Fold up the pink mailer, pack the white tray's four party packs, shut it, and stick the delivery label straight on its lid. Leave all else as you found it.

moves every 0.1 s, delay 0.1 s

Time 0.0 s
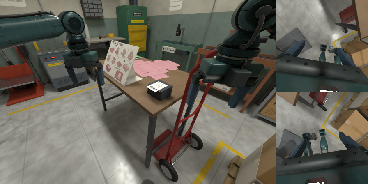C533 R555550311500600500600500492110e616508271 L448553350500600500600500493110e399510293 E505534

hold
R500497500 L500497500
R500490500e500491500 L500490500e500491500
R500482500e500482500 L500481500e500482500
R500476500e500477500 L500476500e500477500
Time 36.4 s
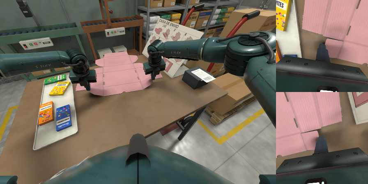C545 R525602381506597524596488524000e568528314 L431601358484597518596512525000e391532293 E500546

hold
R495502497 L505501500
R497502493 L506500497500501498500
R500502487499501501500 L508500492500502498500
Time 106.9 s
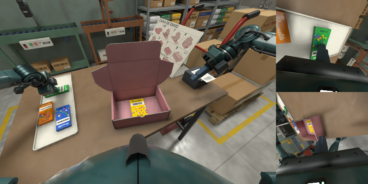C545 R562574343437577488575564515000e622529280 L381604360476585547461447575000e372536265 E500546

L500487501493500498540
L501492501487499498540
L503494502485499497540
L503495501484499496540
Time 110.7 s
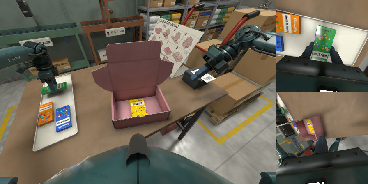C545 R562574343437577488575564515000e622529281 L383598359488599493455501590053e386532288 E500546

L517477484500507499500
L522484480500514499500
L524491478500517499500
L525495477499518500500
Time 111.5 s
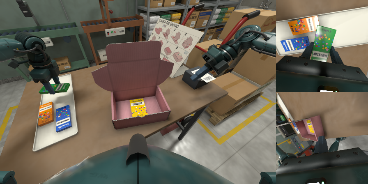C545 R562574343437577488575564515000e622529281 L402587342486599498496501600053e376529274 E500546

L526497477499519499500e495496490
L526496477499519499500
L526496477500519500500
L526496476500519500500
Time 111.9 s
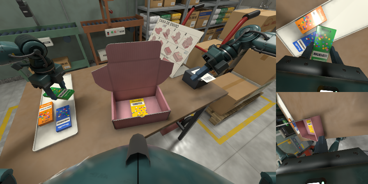C545 R562574343437577488575564515000e622529280 L413586332487599502523501597053e374527270 E500546

L526496476499519499500
L526496477499519499500
L527497478500519499500
L529497480500519499500
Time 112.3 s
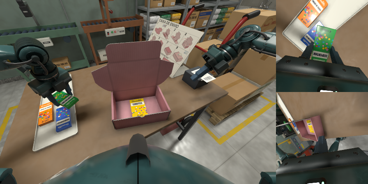C545 R562574343437577488575564515000e622529280 L424584322488599506549501587053e374527269 E500546

L531497484500519500500
L533498489499519500500
L535498496499519499500e514490522
L536499501500519499500
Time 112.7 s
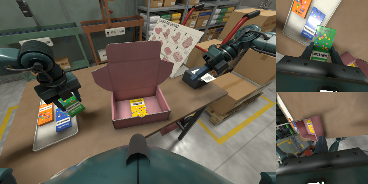C545 R562574343437577488575564515000e622529281 L437583316490599509572501570053e378525275 E500546

L536499505500519500500
L535500506500519500500
L535500508500519499500
L535500508500519499500
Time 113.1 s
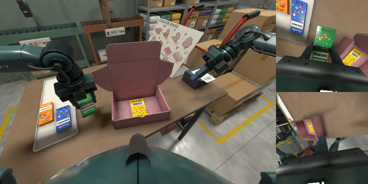C545 R562574343437577488575564515000e622529280 L452583318493599511588501547053e387523287 E500546

L535500507500519499500
L536500507501518499500e527495522
L535500508501512500500
L534499508500506500500
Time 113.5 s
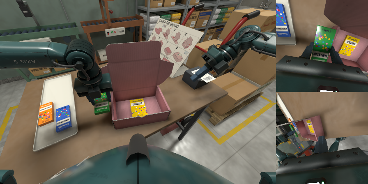C545 R562574343437577488575564515000e622529280 L465583321497599512597500525053e395522294 E500546

L534500508
L535500508
L535500508
L535500508
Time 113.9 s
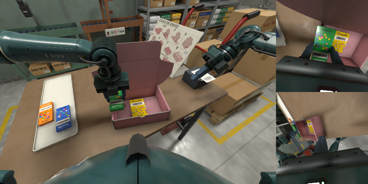C545 R562574343437577488575564515000e622529280 L482583325497599512598500520053e411521305 E500546

L533504508
L532509507
L527518506e527505509
L522525505e522508507
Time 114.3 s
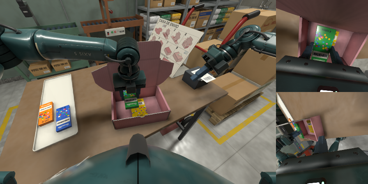C545 R562574343437577488575564515000e622529280 L496586328497599512598500520053e424522310 E500546

L514530503e516515506
L508532501
L504530500
L501525499
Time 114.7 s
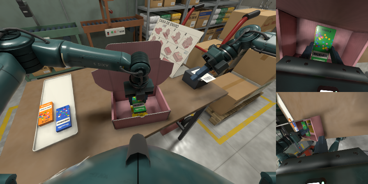C545 R562574343437577488575564515000e622529280 L501599329497599512598500520053e430529312 E500546

L500517500
L500510500501500500516
L500504500
L500501500500500500500
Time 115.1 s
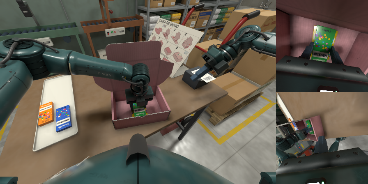C545 R562574343437577488575564515000e622529280 L501605329498599513598500520063e430532313 E500546

hold
L500500500
hold
hold
L499479500
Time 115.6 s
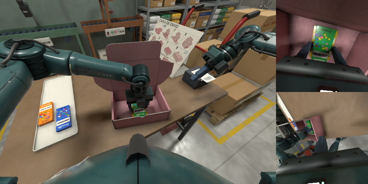C545 R562574343437577488575564515000e622529280 L501605329498599512598500520069e430532313 E500546

L496458499
L488451496
L478458491
L466472488500498500500
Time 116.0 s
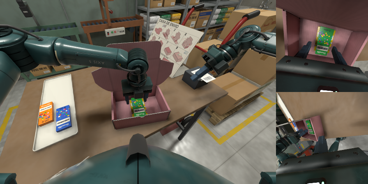C545 R562574343437576488575564515000e622529280 L496588327498599513598500520069e423523310 E500546

L457485485500497500500
L452494483499496500500
L451498483499495501500e456497477
L450501484500494501500e456499473
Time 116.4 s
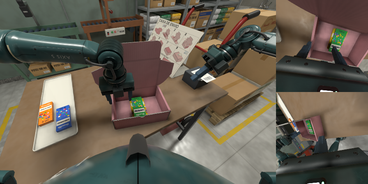C545 R562574343437576488575564515000e622529280 L477584321497599513597500525069e405520302 E500546

L450502486500494500500e454502468
L449503488499494500500
L449503491500494501500
L449503493500494501500
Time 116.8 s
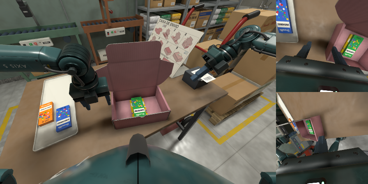C545 R562574343437576488575564515000e622529280 L456584315496599513594499534069e386523287 E500546

L449504494500494501500
L448505495500494501500
L449505495500494500500
L449504495500495500500
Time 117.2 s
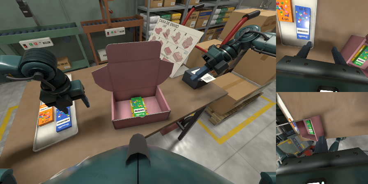C545 R562574343437576488575564515000e622529280 L434586313495599513591499541069e373529267 E500546

L450503495500495501500
L459503495500495501500
L471502497500496501500
L484501499
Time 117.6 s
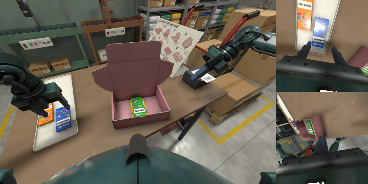C545 R562574343437577488575564515000e622529281 L417587311494599512588500547069e368534251 E500546

hold
hold
hold
L497521505
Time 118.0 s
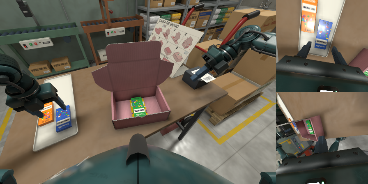C545 R562574343437577488575564515000e622529280 L415588311493599512588500548069e367534250 E500546

L494540509
L495544507
L498535502
L500525499
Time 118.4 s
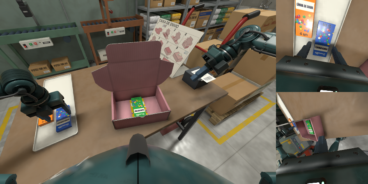C545 R562574343437577488575564515000e622529280 L414603314493599512588500548069e368536252 E500546

L500517500
Re500500499 L500510500e501498503
L500505500500500500490
L501501501
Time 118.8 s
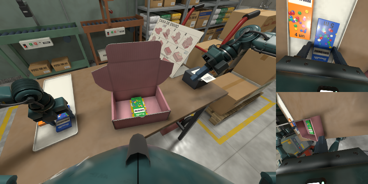C545 R562574343437577488575564515000e622529280 L414608314493599512588500548065e368536253 E500546

hold
hold
L501500500500499500491
hold
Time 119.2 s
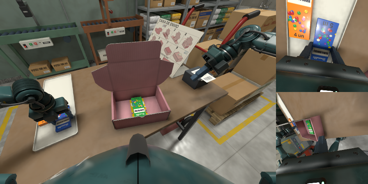C545 R562574343437577488575564515000e622529280 L414608314493599512588500548058e368536253 E500546

L500500500
hold
L500500500500500500493
L500500500500500500504
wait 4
L500493500
L500484500
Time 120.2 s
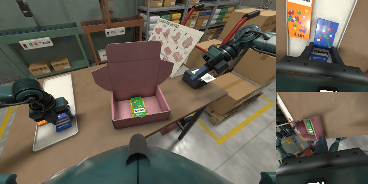C545 R562574343437577488575564515000e622529280 L414608314493599512587500548056e368536254 E500546

L502469500
L507458500500501500500
L518457499500503500500
L531464498500505500500
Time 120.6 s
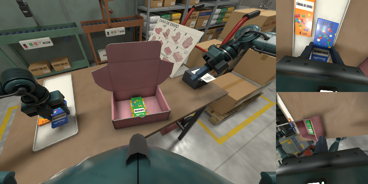C545 R562574343437577488575564515000e622529281 L416594314493599513588500548056e368533253 E500546

L541474498500506500500
L547483500499507500500e515482540
L550491503499507500500e521481546
L551495506500506500500e525483547
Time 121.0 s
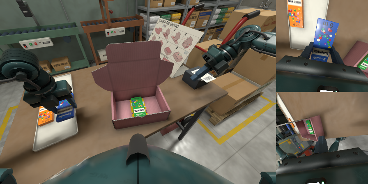C545 R562574343437577488575564515000e622529281 L434584313494599513592501539056e374526269 E500546

L551498508500506499500e530487546
L551499510500507499500e533489544
L551500511500507499500e538491542
L551500511501507499500e542493539
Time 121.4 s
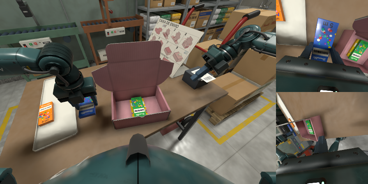C545 R562574343437577488575564515000e622529280 L455583317495599513595501530056e389521289 E500546

L551500511501507500500e542493535
L550500511500506500500
L550500511500504499500
L550501512500502499500
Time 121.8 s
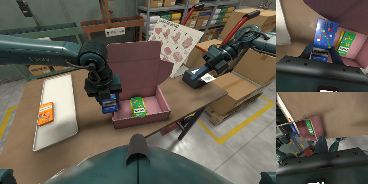C545 R562574343437577488575564515000e622529280 L477584321496599513598501522056e407520303 E500546

L549505512
L547511511501501500500
L537525509
L526537506
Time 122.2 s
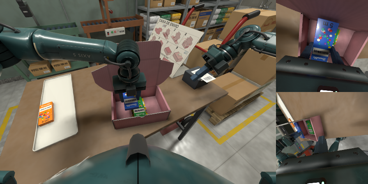C545 R562574343437577488575564515000e622529280 L497587326497599513598501520056e426523311 E500546

L513536503
L504527501
L499517501
L499511500500500500516e500501500
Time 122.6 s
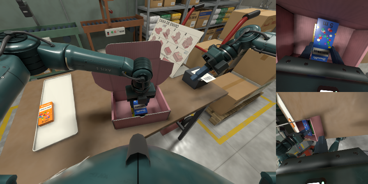C545 R562574343437577488575564515000e622529280 L502599327497599514598500520056e430529312 E500546

Le500499500
hold
hold
hold
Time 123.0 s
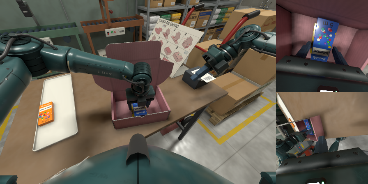C545 R562574344437577488575564515000e622529281 L502602327497599514598500520072e431529313 E500546

hold
hold
L497479499
L493459498
L481455494
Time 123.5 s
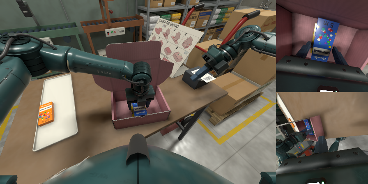C545 R562574343437577488575564515000e622529280 L501596327497599514598500520072e428525311 E500546

L468466489
L457479487
L452490486499499500493
L449497485498497500500
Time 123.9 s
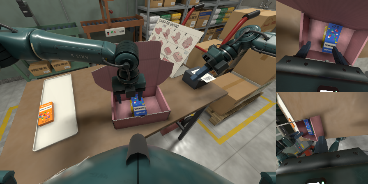C545 R562574343437576488575564515000e622529281 L487584323497599514598500520072e412520305 E500546

L449500485498495499500e451501472
L449501486498495499500e453503468
L448501488497495500500e454505464
L447501489497495500500
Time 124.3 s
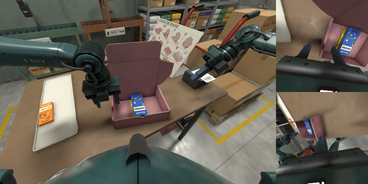C545 R562574343437576488575564515000e622529281 L466584317498599511597499526065e391521291 E500546

L448500491498494500500
L448500492498494500500
L448501495497495500500
L448502500497495499500
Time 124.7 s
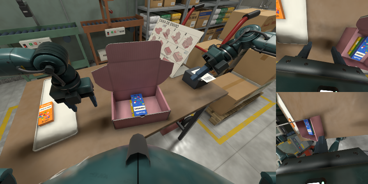C545 R562573343437576488575564515000e622529280 L443583313498600508594499534065e376526272 E500546

L447503504498495500500
L448504507498495500500
L448505510498495500500
L449505511498494500500
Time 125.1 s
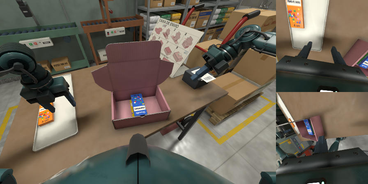C545 R562573343437576488575564515000e622529281 L421585315499600505591499541065e369532257 E500546

L448504511498494500500
L449504511498495500500
L450504511498495500500
L459503509498496500500
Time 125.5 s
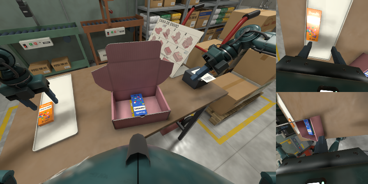C545 R562574343437577488575564515000e622529281 L402586319500600502588500547065e368534251 E500546

L471502506499497500500
L485501503
hold
hold
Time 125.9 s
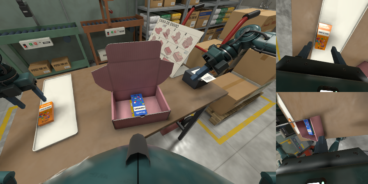C545 R562574343437577488575564515000e622529280 L389587321500600500586500551065e367534249 E500546

hold
L502517501e501499502
L503534502500499500500e502500504
L502539501e502502505
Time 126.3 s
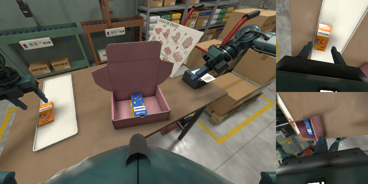C545 R562574344437577488575564515000e622529281 L390595322500600500586500551065e367535250 E500546

L501534500500500500500e501503504
L500524500
L500516500
L500509500
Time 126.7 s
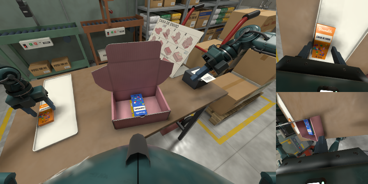C545 R562574343437577488575564515000e622529280 L390605322500600500586500551065e368536251 E500546

L500505500500500500492
L499502499
L499501499
L499500499
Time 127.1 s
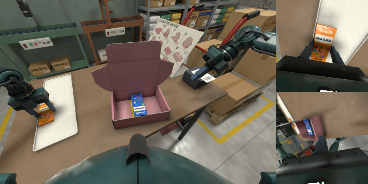C545 R562574343437577488575564515000e622529280 L390607322500600500586500551057e368536251 E500546

L499500500500500500491
hold
L500500500
hold
L500500500500500500494
L500500500
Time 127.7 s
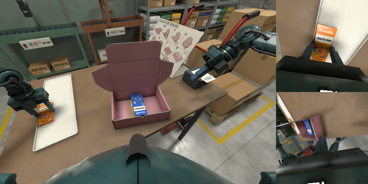C545 R562574343437577488575564515000e622529281 L389607322500600500586500551053e368536251 E500546

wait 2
L500493500
L501484500
L504468500
L509456499
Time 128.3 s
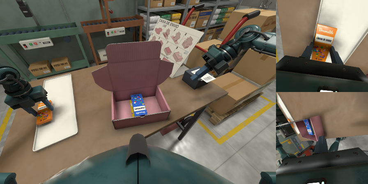C545 R562574343437577488575564515000e622529280 L390600322500600500586500551053e367535250 E500546

L524458496500502500500
L540469494500505500500
L550481493500507500500
L553488491499507500500
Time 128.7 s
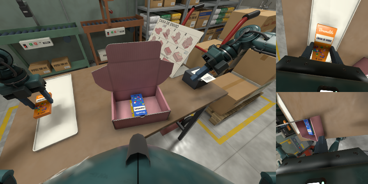C545 R562574343437577488575564515000e622529281 L404586319499600501589500546053e368533253 E500546

L555492491499506499500e508489525
L555493492500506499500e510487528
L555493494500507499500e514486533
L556495497500507499500
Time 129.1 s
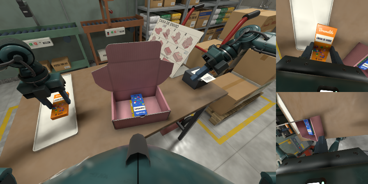C545 R562574344437577488575564515000e622529281 L428583316500600500593500537053e372528265 E500546

L555496503500507500500
L555498507500507500500
L555499510500507499500
L555500511500506499500e539490543
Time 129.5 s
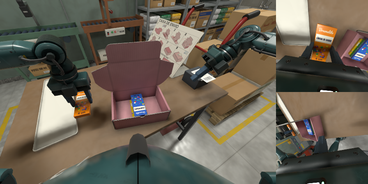C545 R562574343437577488575564515000e622529280 L451582318499600500596501528053e384524284 E500546

L555500512500506499500e541489539
L555500512500506500500
L555500513
L554500513
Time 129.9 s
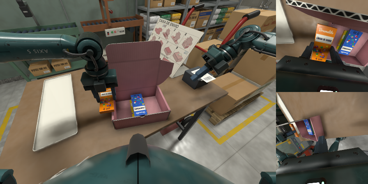C545 R562574343437577488575564515000e622529280 L474582323499600499598501521053e403520300 E500546

L554502513501500499500
L553505512
L546517511e545505516
L537529509e537512512
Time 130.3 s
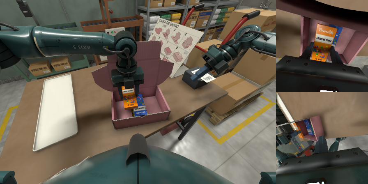C545 R562574343437577488575564515000e622529281 L496585328500600499598501520053e424521310 E500546

L521532506
L506527503
L499518501
L498511500500500500516
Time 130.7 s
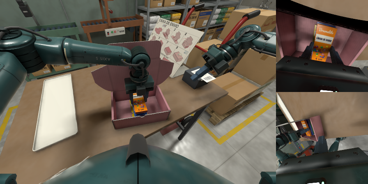C545 R562573343437577488575564515000e622529280 L502596330500600500598500521053e430527312 E500546

hold
hold
hold
hold
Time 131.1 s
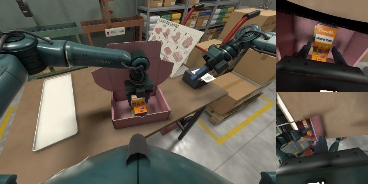C545 R562574343437577488575564515000e622529281 L501597330500600500598500520069e430527312 E500546

hold
R491505514 L501493499504500498500
R483510529 L501486497508499495460
R479513537e473513535 L501485495511499493460
R479513536500499500500e471521533 L500487493512498492460
